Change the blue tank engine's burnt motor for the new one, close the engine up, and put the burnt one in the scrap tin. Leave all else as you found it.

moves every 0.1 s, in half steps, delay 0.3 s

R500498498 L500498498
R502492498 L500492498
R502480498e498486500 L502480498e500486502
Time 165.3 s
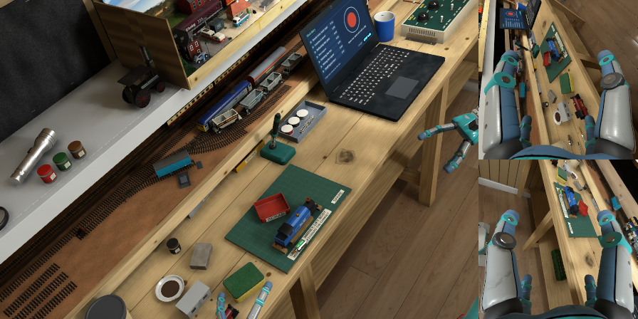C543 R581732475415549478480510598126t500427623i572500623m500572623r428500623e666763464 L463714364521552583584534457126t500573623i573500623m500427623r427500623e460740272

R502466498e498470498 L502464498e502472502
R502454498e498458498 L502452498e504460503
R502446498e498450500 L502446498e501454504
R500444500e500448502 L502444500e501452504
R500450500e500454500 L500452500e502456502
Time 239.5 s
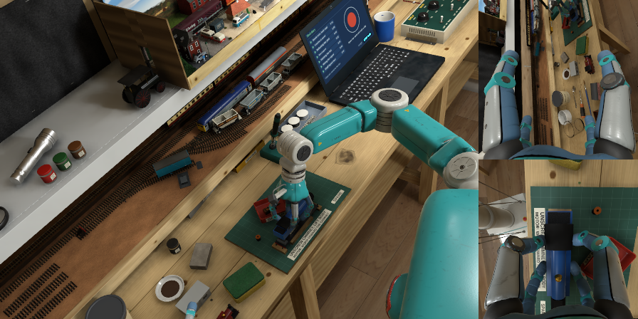C543 R484753454481595477487521597046t500471623i531500623m500531623r470500623e557712498 L439686337492552585593534488126t500573623i573500623m500427623r427500623e468712251

R502508498m501487496r511499497
R500508498m501487496
R500508500i487499496m501487496r511499497
R502508500i487499496m501488496
R502510498i487499496m501488496
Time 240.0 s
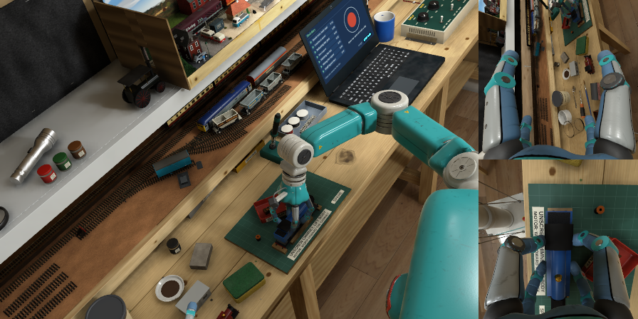C543 R484756454481595477487521597046t500471623i531500623m500531623r470500623e557714498 L439686337492552585593534488126t500573623i573500623m500427623r427500623e468712251

R502508498i487499496m501488496
R500508500i487499496m501487496r512499497
R502508498i487499496m501488496r512499496
Ri487499496m502488496r512499496
Ri487499496m502488496r511499496
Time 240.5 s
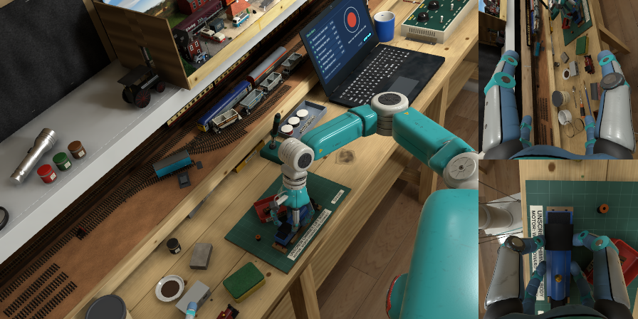C543 R484758454481595477487521597046t500471623i531500623m500531623r470500623e557715498 L439686337492552585593534488126t500573623i573500623m500427623r427500623e468712251

Ri487499496m502487496r511499497
Ri487499496m502487496r511499497
R502498500t500505498i493500498m501493498r506500498
Rt500501500i499500500m500499500r501500500
Rt500499500i501500500m500501500r499500500
Rt500498500i502500500m500503500r498500500
Rt500497500i503500500m500504500r496500500
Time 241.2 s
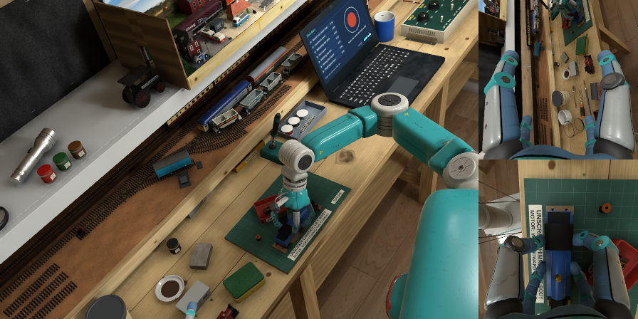C543 R484759454481595477487521597049t500470623i532500623m500532623r469500623e557716498 L439686337492552585593534488126t500573623i573500623m500427623r427500623e468712251

R500496500t500497500i503500500m500503500r497500500
R500488500i503500500r497500500
R500472498i501500500m500499500r499500500
R498458498502494500500t500498500m500499500
R490450498508480501500i499500500m500499500
R476454497513460505500m500501500
R458468496519438506500m500501500
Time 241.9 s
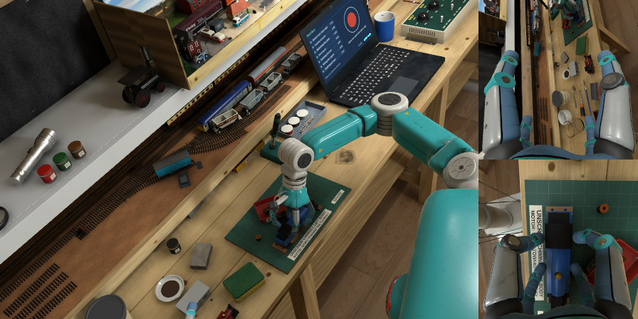C543 R484756454481596477487521597055t500466623i536500623m500535623r465500623e557713498 L439686337492552585593534488126t500573623i573500623m500427623r427500623e468712251

R448484494523422506500r499500500
R448492494524416504500
R452496495522416502500
R454500495522416502500
R454506493520414500500
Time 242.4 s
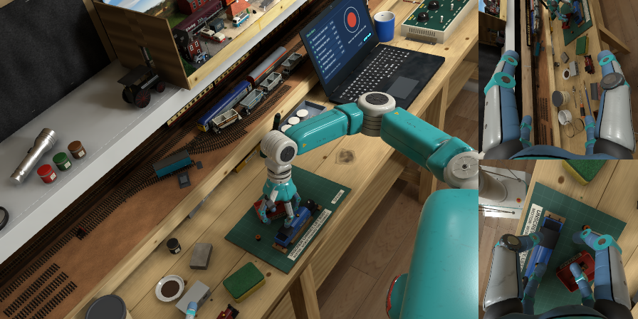C543 R474748453488598484440505580057t500465623i535500623m500535623r465500623e542709491 L439686337492552585593534488126t500573623i573500623m500427623r427500623e468712251

R452516493517414497500
R458524494515422495500
R474532497511438496500
R488526498507460497500
R498514500502482498500
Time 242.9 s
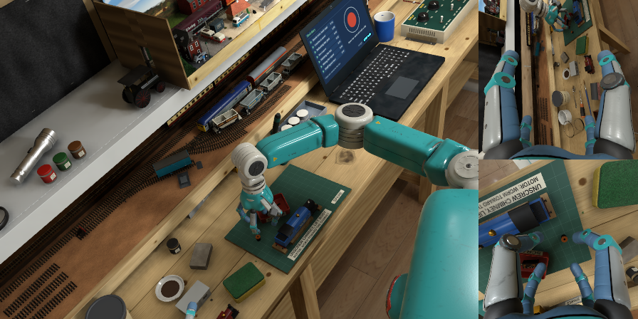C543 R460751452498600497400499507057t500465623i535500623m500535623r465500623e528707479 L439686337492552585593534488126t500573623i573500623m500427623r427500623e468712251

hold
hold
hold
R504510499t500508500i493500500m500493500r507500500
R504524499t500512500i488500500m500488500r512500500
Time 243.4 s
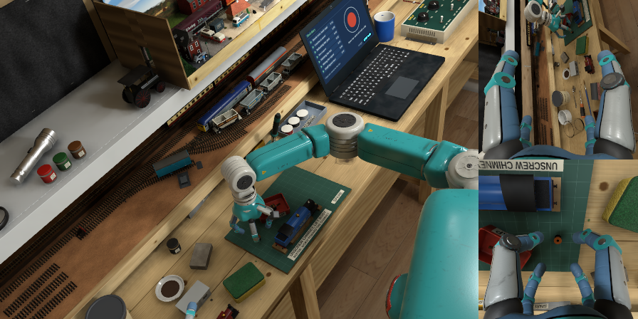C543 R458755452500600500401500489057t500465623i535500623m500535623r465500623e525708477 L439686337492552585593534488126t500573623i573500623m500427623r427500623e468712251

R504532499t500513500i488500500r512500500
R505534497t500513500i488500500m500488500r512500500
R504530499t500506500i495500500m500493500
R502520500t500505500i495500500m500495500
R502510500t500502499i498500499m500499499r501500499
R502502498t500505498i493500498m500494498r506500498
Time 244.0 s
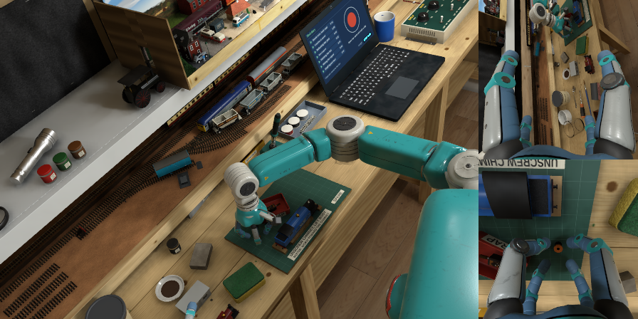C543 R459764452500600500401500489027t500481624i521500623m500521623r479500623e526713477 L439686337492552585593534488126t500573623i573500623m500427623r427500623e468712251

Rt500501500i497500500m500497500r503500500
Rt500502499i496500499m500496499r504500499
Rt500501501i499500501m500500501r501500501
Rt500504501i496500501m500497501r503500501
Ri497500501r503500501
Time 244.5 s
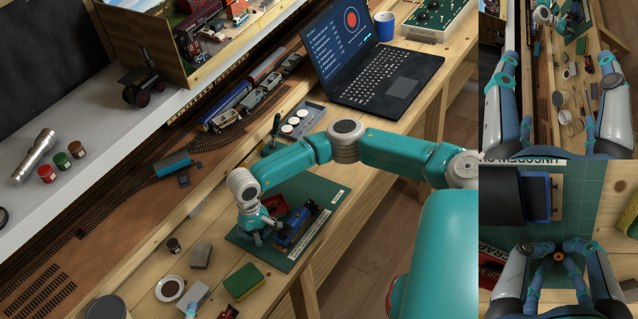C543 R459766452500600500401500489019t500485622i516500622m500516622r484500622e526714477 L439686337492552585593534488126t500573623i573500623m500427623r427500623e468712251

Rt500505500i495500500m500496500r504500500
Rt500506500i494500500m500495500r505500500
Rt500506500i494500500m500494500r505500500
Rt500501499i498500499m500498499r501500499
Rt500504497i494500496m500493496r506500496
Rt500507495i489500493m500488493r511500493
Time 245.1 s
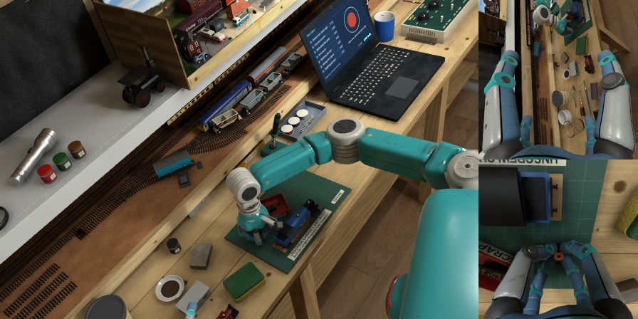C543 R459766452500600500401500489010t500490624i511500624m500514624r487500624e526713477 L439686337492552585593534488126t500573623i573500623m500427623r427500623e468712251

Rt500510494i487500492m500486492r514500492
R502494500r513500493
R502474500r512500494
R506450503500498500500
R520428510500496500500
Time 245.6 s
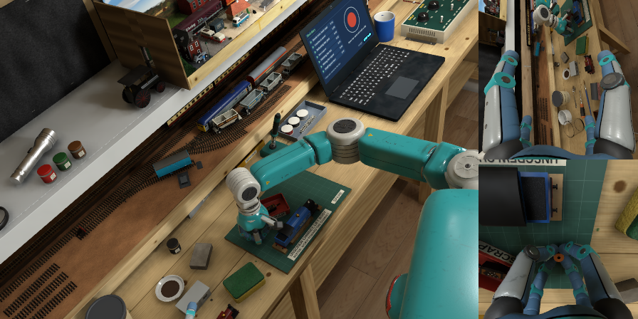C543 R459766452500600500401500489007t500492623i510500622m500512623r489500622e526713477 L439686337492552585593534488126t500573623i573500623m500427623r427500623e468712251

R539418520500496500500
R565432533500494500500
R586456541500494500500
R595478545500494500500
R597492545500494500500
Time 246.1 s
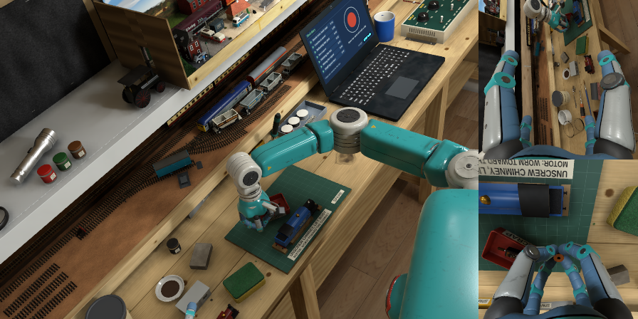C543 R465750455500600500401500486007t500492623i509500622m500512623r489500622e533705484 L439686337492552585593534488126t500573623i573500623m500427623r427500623e468712251

R590498541500494500500
R578498537
R560496528500498498500
R541496520
R522498510
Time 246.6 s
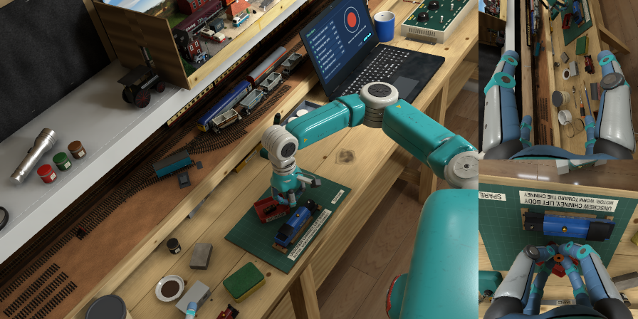C543 R491747467499600500402499481007t500492623i509500622m500512623r489500622e556703498 L439686337492552585593534488126t500573623i573500623m500427623r427500623e468712251

hold
hold
hold
hold
R502512498
